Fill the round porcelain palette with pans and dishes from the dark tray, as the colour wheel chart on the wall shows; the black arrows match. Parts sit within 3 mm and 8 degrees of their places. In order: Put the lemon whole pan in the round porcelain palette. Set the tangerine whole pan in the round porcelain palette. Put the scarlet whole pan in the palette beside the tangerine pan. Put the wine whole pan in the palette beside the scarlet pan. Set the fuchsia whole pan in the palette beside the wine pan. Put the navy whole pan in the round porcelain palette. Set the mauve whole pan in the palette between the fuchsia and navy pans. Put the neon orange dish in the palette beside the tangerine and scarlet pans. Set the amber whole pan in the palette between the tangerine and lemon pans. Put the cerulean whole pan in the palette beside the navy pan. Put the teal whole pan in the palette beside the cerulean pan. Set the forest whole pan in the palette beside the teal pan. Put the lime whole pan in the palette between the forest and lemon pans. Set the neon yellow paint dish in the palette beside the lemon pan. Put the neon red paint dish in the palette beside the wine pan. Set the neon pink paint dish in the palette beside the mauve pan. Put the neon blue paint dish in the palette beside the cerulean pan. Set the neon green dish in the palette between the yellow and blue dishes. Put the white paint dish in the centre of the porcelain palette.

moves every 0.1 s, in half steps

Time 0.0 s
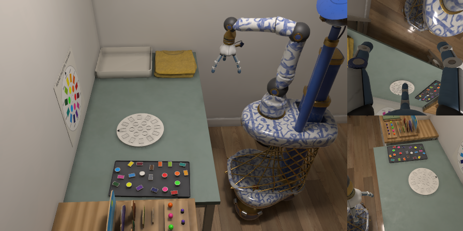C543 R572749620501600500497500400142t500418647i571541647m429541647e647681589

hold
R500496500
R500484500e500484500
R500468500e500468500
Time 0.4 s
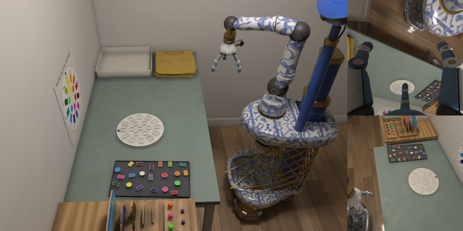C543 R572746620500600500497501400142t500418647i571541647m429541647e647680589

R500456500e500458500
R500448500e500458500
R500450500e500458500
R500456500e500458500
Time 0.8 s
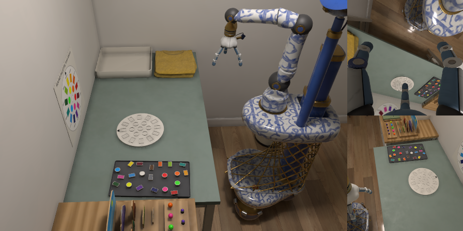C543 R572737620501600500496500400142t500418647i571541647m429541647e647671589

R500460500e500458500
R500458500e500458500
R500458500e500458500
R500460500e500458500
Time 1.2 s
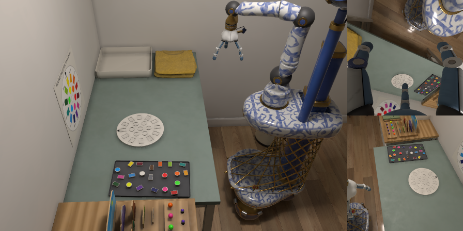C543 R572727620501600500496500400142t500418647i571541647m429541647e647663589

R500460500e500458500
R500458500e500458500
R500464500e500458500
R500480500e498466501
